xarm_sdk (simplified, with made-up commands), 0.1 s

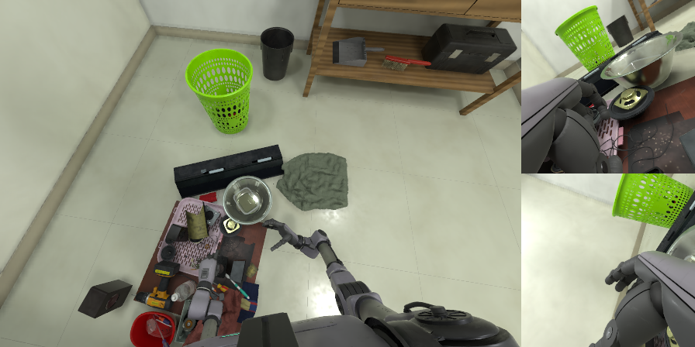R 232 -51 279, -12 94 33, 99 14 -4, 94, tips 15 -8 124, 25 101 125, 5 101 125, -16 101 122, -39 99 105. L 166 217 113, 31 -16 -94, -94 9 -33, 30, tips 15 -16 110, 24 -77 110, 5 -44 74, -11 -40 66, -27 -37 60. Base. Head -9 69. Camera 215 -8 1104, 36 -5 -93, -15 -99 0
right.set_servo_cartesian([232.3, -51.1, 279.0, -6.9, -70.8, -75.6])
right.set_gripper_position(831)
right.move_thumb(15.1, -7.7, 124.4)
right.move_index(25.5, 100.8, 124.9)
right.move_middle(5.0, 101.4, 125.0)
right.move_ring(-15.6, 101.1, 121.8)
right.move_little(-39.0, 98.8, 104.9)
left.set_servo_cartesian([165.8, 216.7, 113.0, -160.7, -7.1, -98.2])
left.set_gripper_position(263)
left.move_thumb(15.2, -15.7, 109.6)
left.move_index(23.6, -77.1, 110.5)
left.move_middle(5.0, -43.8, 74.2)
left.move_ring(-11.3, -40.1, 66.0)
left.move_little(-27.0, -37.3, 59.8)
base.move(0.0, 0.0, 0.0)
head.move(-8.6, 68.8)

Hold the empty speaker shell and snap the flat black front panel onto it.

right.set_servo_cartesian([232.7, -50.9, 279.1, -6.9, -70.8, -75.7])
right.set_gripper_position(835)
right.move_thumb(15.2, -7.8, 124.7)
right.move_index(25.3, 100.9, 124.9)
right.move_middle(5.0, 101.2, 124.8)
right.move_ring(-15.8, 100.9, 121.9)
right.move_little(-38.6, 99.1, 105.0)
left.set_servo_cartesian([155.4, 226.4, 82.4, -167.1, -4.3, -94.1])
left.set_gripper_position(279)
left.move_thumb(15.3, -14.3, 110.0)
left.move_index(23.9, -77.8, 110.7)
left.move_middle(5.0, -43.8, 74.3)
left.move_ring(-11.8, -40.1, 65.6)
left.move_little(-26.8, -37.3, 60.0)
base.move(0.1, 0.0, 0.0)
head.move(-8.7, 68.8)
